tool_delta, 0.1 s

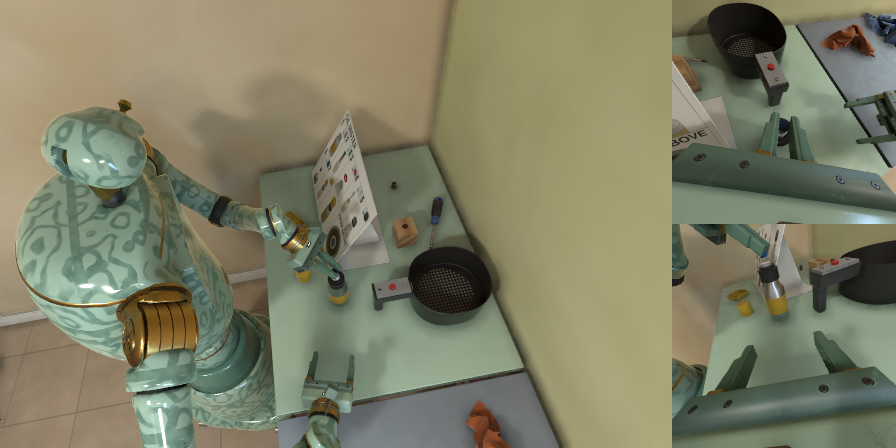R -85 993 288, 11 31 94, 99 -1 -12, 80. L -74 900 486, 67 68 -30, -41 0 -91, 15. Base. Camera 1071, -6 82 57, 100 8 0

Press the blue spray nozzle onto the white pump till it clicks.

R500500500 L493499507500499500492
